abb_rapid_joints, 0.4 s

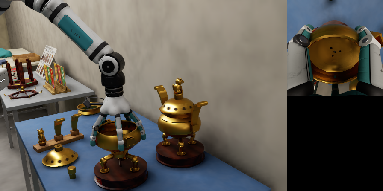R joints 16 47 89 0 44 -41, 634 -166 156, 0 0 -100, 91 41 0, 158, tips 0 -91 145, 83 -28 146, 50 69 147, -51 70 147, -84 -27 146. Torso joints 777. Base. Camera 674 -1169 587, 5 96 -28, 100 -7 -6
MoveAbsJ [16.3,47.5,88.6,0.4,43.8,-40.8], vmax, fine, tool0;
g_MoveTo 158.1;
Set_thumb [0.0,-90.7,145.0];
Set_index [82.9,-27.6,146.4];
Set_middle [50.2,68.6,146.8];
Set_ring [-51.0,69.8,146.8];
Set_little [-84.5,-26.8,145.9];
Set_torso [777.1];
Set_base [0.0,0.0,0.0];

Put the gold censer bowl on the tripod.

MoveAbsJ [16.3,48.0,88.5,0.4,43.3,-40.8], vmax, fine, tool0;
g_MoveTo 144.2;
Set_thumb [0.0,-60.4,151.1];
Set_index [35.0,-11.6,150.3];
Set_middle [18.6,25.9,148.8];
Set_ring [-21.0,28.9,150.7];
Set_little [-35.5,-12.5,150.9];
Set_base [-0.1,-0.1,0.0];
